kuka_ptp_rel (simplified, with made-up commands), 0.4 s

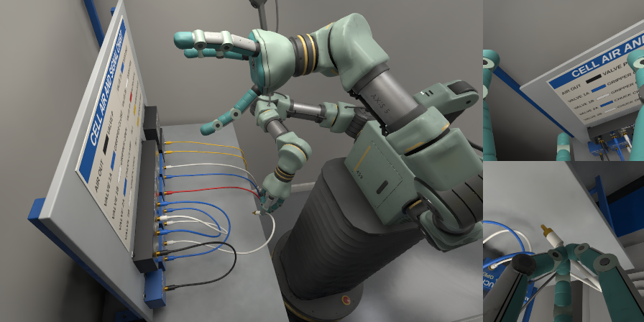R joints 94 23 -85 121 111 -104 20, 450 -11 1008, 29 18 -94, -38 92 5, 0, tips 0 -1 145, 6 6 148, -7 3 148. L joints 139 10 -95 66 -138 81 -51, 655 41 1535, 98 0 -17, 0 -100 0, 142, tips 0 82 147, 71 -41 147, -71 -41 147. Torso joints 358. Base. Camera 675 392 1732, -20 -64 -74, -97 21 8

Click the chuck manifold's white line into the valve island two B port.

R: PTP_REL {A1 6.34, A2 -1.03, A3 -0.29, A4 -2.62, A5 0.90, A6 -6.26, A7 -11.01}
R: GRIP(63.8)
L: PTP_REL {A1 -0.01, A2 0.04, A3 -0.01, A4 0.10, A5 -0.04, A6 0.01, A7 0.07}
